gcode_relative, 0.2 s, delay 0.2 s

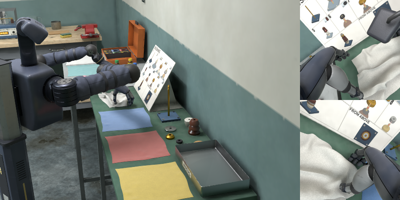R 566 -54 18, 1 7 -100, 70 -71 -5, 64, tips 15 7 124, 21 87 126, 4 86 125, -12 87 122, -28 89 109. L 645 112 87, -3 -7 -100, -81 58 -2, 96, tips 15 12 123, 21 -106 124, 4 -106 125, -13 -106 121, -28 -104 103. Base. Camera -839 -1511 843, 69 62 -37, 66 -75 -2

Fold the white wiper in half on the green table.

T1 G91 G1 X0.5 Y0.0 Z-1.4 A0.0 B0.0 C0.0 S53.8
T1 M100 (thumb) 0.0 3.0 0.0
T1 M100 (index) 0.0 -2.1 0.0
T1 M100 (middle) 0.0 -2.6 0.0
T1 M100 (ring) 0.0 -2.6 0.0
T1 M100 (little) -0.1 -3.0 0.0
